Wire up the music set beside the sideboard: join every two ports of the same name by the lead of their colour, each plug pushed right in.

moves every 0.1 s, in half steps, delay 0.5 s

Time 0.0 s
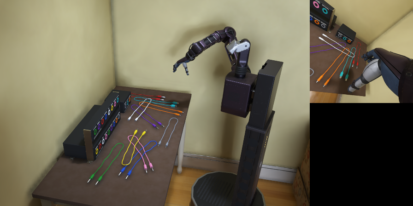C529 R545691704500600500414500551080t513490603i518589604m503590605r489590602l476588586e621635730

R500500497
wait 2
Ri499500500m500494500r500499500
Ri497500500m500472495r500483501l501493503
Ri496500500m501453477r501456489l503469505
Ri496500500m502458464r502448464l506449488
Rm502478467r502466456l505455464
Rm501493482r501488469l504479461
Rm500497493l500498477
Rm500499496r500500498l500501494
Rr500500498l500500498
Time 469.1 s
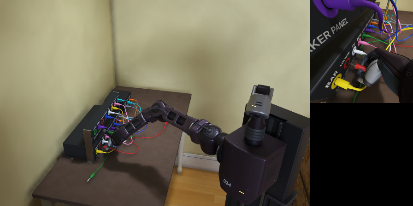C529 R435756582440580495521521595002t514528590i515548592m506538553r492536547l482535543e509676547

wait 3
R504498490500504500500t502514492i503486491
R503496489500506500500t503522486i505480484m500500501l500500501
R497496489t504526481i506476479
R490498493m500499500
R486498494500502500500m500500499
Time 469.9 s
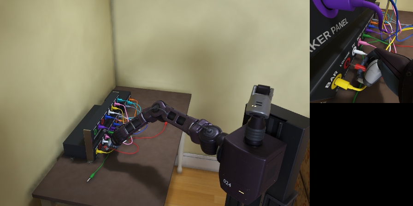C529 R435756582440580495521521595002t514528590i515548592m506538553r492536547l482535543e509676547

R487498493500504500500t505526481l500500499
R487498493500506500500
R489498494500506500500
R487498493500508500500
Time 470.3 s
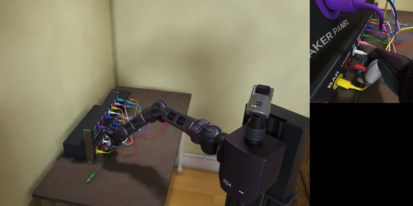C529 R434756582440580497524521595002t514529590i515548592m506538554r492536547l481535543e508676547

R487500493500508500500
R487500493501506499500
R486500494500506500500
R486500494500506500500
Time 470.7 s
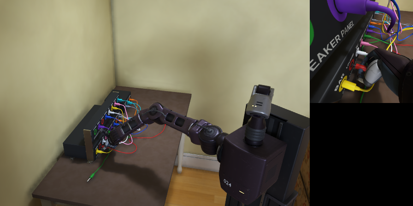C529 R431756583440580499527521594001t513529590i515549592m506538553r492536547l481535543e505678544

R486500491500508500500
R487500490500510500500
R487500490500510500500
R490500490500502500500
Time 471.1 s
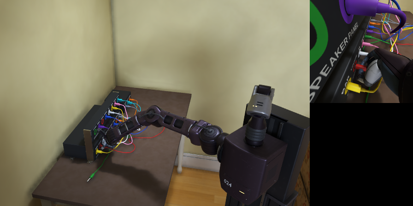C529 R429756583441581502531521593001t512529590i515549592m506538553r491536547l481535542e502679541

R492498491500492500500
R493500493499486501500
R493500493499486501500
R497502491
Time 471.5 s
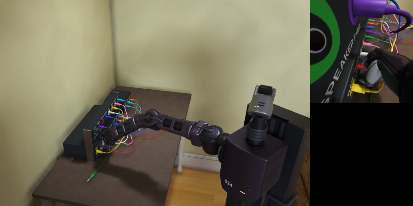C529 R427755584441581506537521590001t509530589i515549592m506538553r491536547l481535542e499682537

R499502490
hold
R497502489500500500500
hold
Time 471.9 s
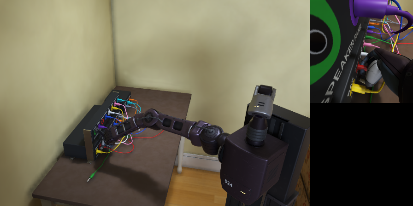C529 R427755584441580503533521592001t509530589i515549592m506538552r491536547l481535542e499682538

R497502489500498500500
hold
hold
R504500490t509524483
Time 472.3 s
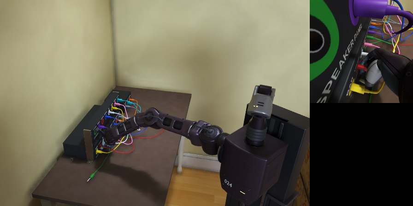C529 R427755584440580502532521592001t509530589i515549592m506538552r491536547l481535542e500681539

R510500490t508518489i505481486m500499502r500500501l500500501
R511500492t506504499i501495496m500497504r500499502l501499502
R510498490t504493501i499507499m500500506r500498507l501498506
Rt504491502i499509500m500500506r500498505l501498504
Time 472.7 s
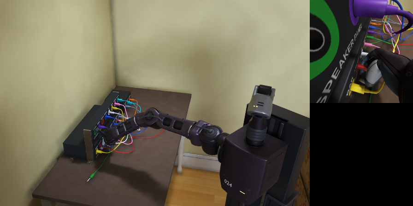C529 R427755584441580502532521592001t509530589i515549592m506538552r491536547l481535542e500681539

R507498490t503490502i499509500m500500505r500499504l500499503
R514484492t501495500i500505500m499500504r500500504l500500502
R524466490500500497500t500499499i500501500m499500505r500500504
R545452486504500493500m500501504r500500503
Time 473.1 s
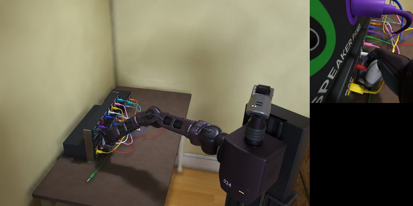C529 R428755584440580502531521593001t511529590i515550591m506536555r492536548l482534544e501680540

R568448481511498489500m500500501r500500501l500500501
R588452475517498483500t500501500i500499500r500500499
R596454472520496477500r500500499
R588442475519488479500
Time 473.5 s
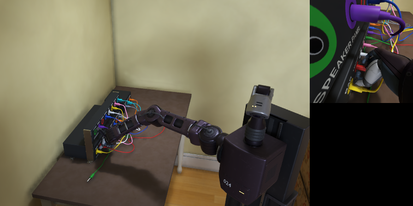C529 R428753583440580502531521593015t515520591i514559591m505536561r492534555l482533548e503679542

R571424481516480485500
R544406488510474490500
R520402492506470494500
R506418494500474497500
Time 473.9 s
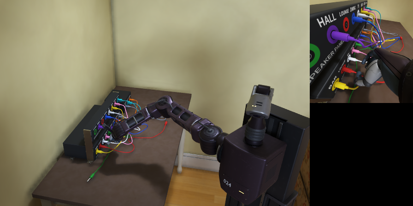C529 R442743581447584508532511594014t514521590i514558591m505536563r492534556l482533550e515672552

R500442494499480499500
R499470496500490500500
hold
hold
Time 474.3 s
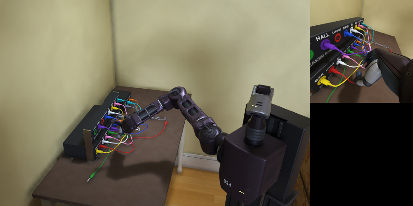C529 R454727578453588510519499598013t514521590i514558591m505536562r492534556l482533550e529664558

hold
hold
R501500496
B500500505
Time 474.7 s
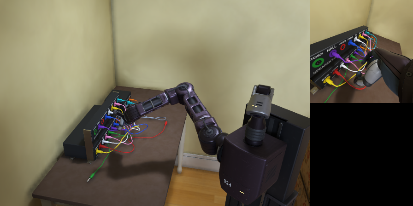C529 R454717578453588504508499600013t514521590i514558591m505536562r492534556l482533550e537659560

B500501518
B499503537
B498504552
B498504560
B498503560
B499503551
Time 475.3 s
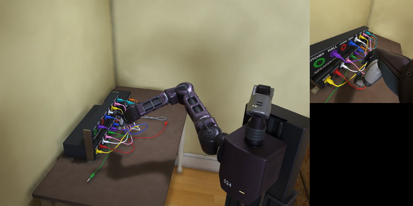C529 R453717576453588504507499600013t514521590i514558591m505536562r492534556l482533550e537659560

B499502534
B500501515
hold
hold
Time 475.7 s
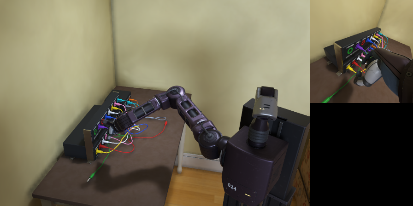C529 R440717552453588497492499600013t514521590i514558591m505536562r492534556l482533550e526659550

hold
hold
B501500500
B509504500
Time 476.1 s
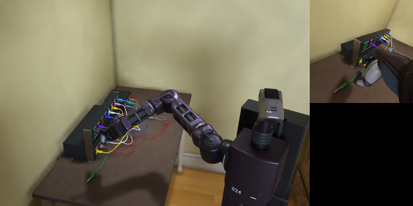C529 R434717539453588493483499599013t514521590i514558591m505536562r492534556l482533550e519659542

B522509500
B535514499
R500496477 B538516500
B531513501
B516507501
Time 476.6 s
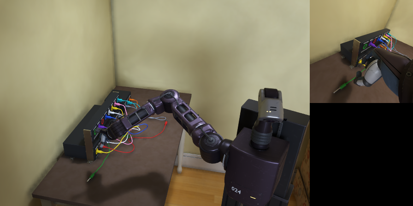C529 R434717539453588493484499599013t514521590i514558591m505536562r492534556l482533550e519659542

hold
hold
hold
hold
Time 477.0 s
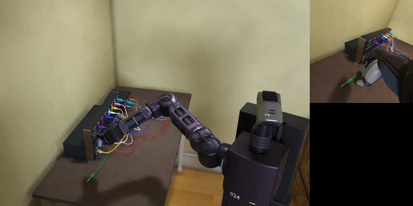C529 R431717527453588493484499599013t514521590i514558591m505536562r492534556l482533550e516659529

hold
hold
hold
R503500497
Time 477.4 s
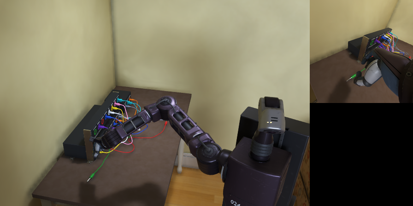C529 R430717524453588493484499599013t514521590i514558591m505536562r492534556l482533550e515658525

R501500496
R501506499500496497500
R500512503500492492500e506514506
R500520508499488484500e504524507
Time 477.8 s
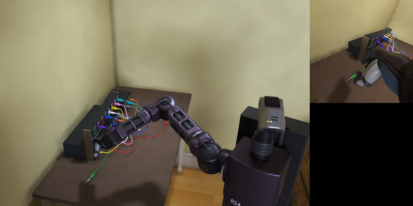C529 R430717522453588493483499599013t514521590i514558591m505536562r492534556l482533550e515658525

R499526513497482480500e504526507
R500534517496478479500e504528507
R498538518496472479500e504534507
R498540518494466477500e504544507
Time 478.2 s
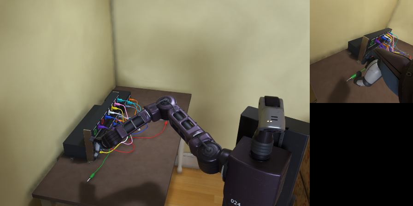C529 R430717523454588493483499599013t514521590i514558591m505536562r492534556l482533550e515658525

R497544520494460480500e500550506
R497546520494456483500e499554504
R496546518494454486500e496550499
R496544516496452490500e493554496
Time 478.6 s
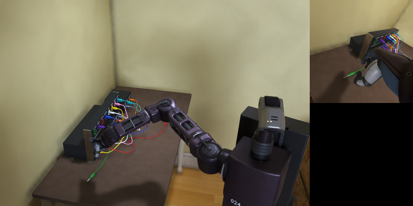C529 R430722526466593486472504596013t514521590i514558591m505536562r492534556l482533550e516662526

R494542517500450497500e492556494
R494542517501450501500e492556491
R494540517506454506500e487552490
R493536516508458509500
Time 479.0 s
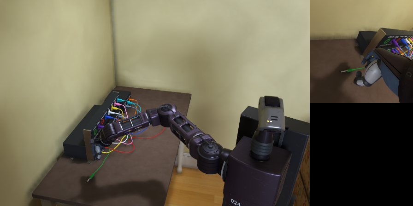C529 R430730530483596476450512586013t514521590i514558591m505536562r492534556l482533550e516670527

R493530516510464510500
R496528516513468510500
R497524511513474510500
R500520508511480509500
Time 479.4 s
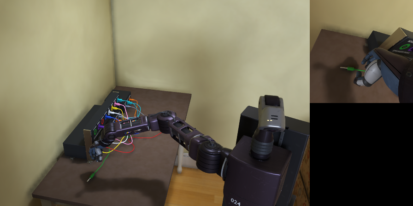C529 R429739535495596471426516565013t514521590i514558591m505536562r492534556l482533550e516679527

R500514506510484507500
R501508501507490504500
hold
hold
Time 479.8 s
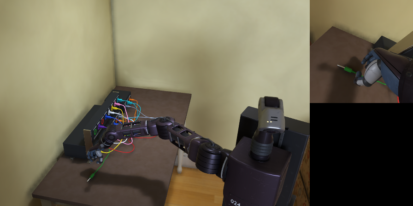C529 R426745539496597476411508545013t514521590i514558591m505536562r492534556l482533550e515685526

hold
hold
hold
hold
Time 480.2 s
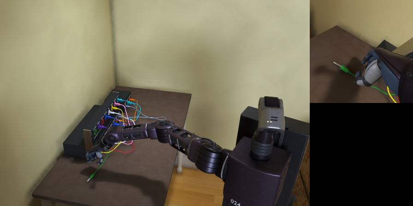C529 R425749542494598481406501534013t514521590i514558591m505536562r492534556l482533550e514689525

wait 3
R503508480501502501500
R499520467501504501500
R495534458501506501500
R493540453503506500500
R496542462
R500540472
R504534484500502500500
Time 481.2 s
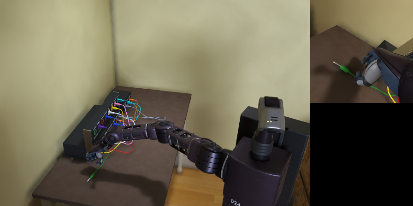C529 R425750542494598481406500534013t514521590i514558591m505536562r492534556l482533550e514690525

R507528490
R509516492
hold
hold
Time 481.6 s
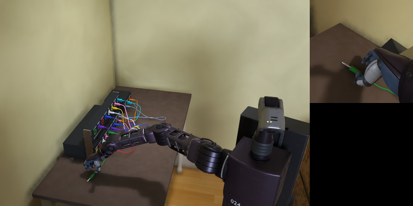C529 R423757535493598483407500537013t514521590i514558591m505536562r492534556l482533550e512692522

hold
hold
R509498492t500510500i501490500
R509498492500502500500t500502499i500497499e499522490
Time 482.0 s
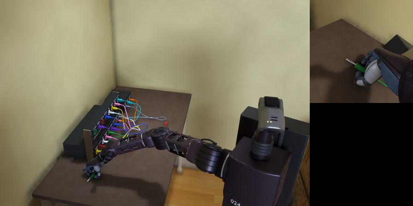C529 R422764534493598482407500537013t514521590i514558591m505536562r492534556l482533550e510695520

Rt500502500i500497500e499524490
Rt500501500i500496500
Ri500496501
Rt500503500i500496500
Rt500499499i500499499
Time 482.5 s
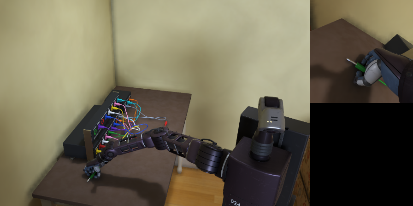C529 R422764534493598482407500537010t514523591i515556592m505536562r492534556l482533550e510695520

Rt501503498i501495497m500500499r500500499l501500499
Rt501507496i502492495m500500497r500500497l501500498
R506494492t501509496i502491495
R506478492i501492496m500500497l500500498
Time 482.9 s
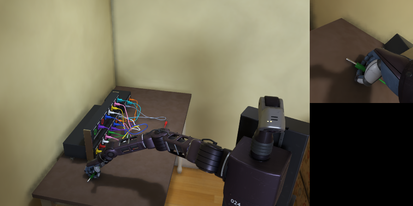C529 R423764534493598482408500538004t514526591i515551592m505536562r492534556l482533550e511697520

R506462492t501509497i501492497m500500497r500500498l500500498e503498503
R507454490r500500498e508494506
R509458492t501509496i502491496m500500497r500500498l501501498
R507474493
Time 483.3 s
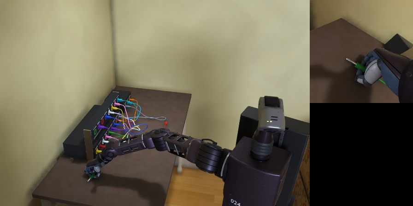C529 R423764534493598482408500538003t515527590i516549591m505536561r492534554l482533549e511697520

Rm500500498r500500498l500500498
R506498492
Rm500501498r500500498l500500498
hold
